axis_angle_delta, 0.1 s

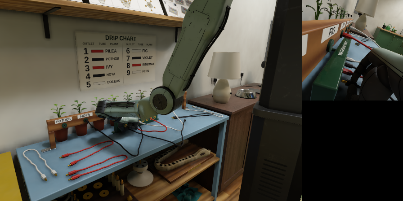R 572 -165 798, 21 -33 -92, -39 -89 23, 0, tips 22 41 129, 24 67 132, 8 54 76, -14 52 67. Base. Camera -109 573 1263, 56 -78 -28, -81 -59 1

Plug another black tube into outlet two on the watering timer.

position: 0.1 0.0 0.0; rotation: -0.45 -0.90 -0.01 0.7; gripper: 0.0; thumb: 0.1 1.0 -0.5; index: 0.2 -1.1 -0.6; middle: 0.0 0.0 -0.1; ring: 0.0 0.0 0.0
base: 0.0 0.0 0.0
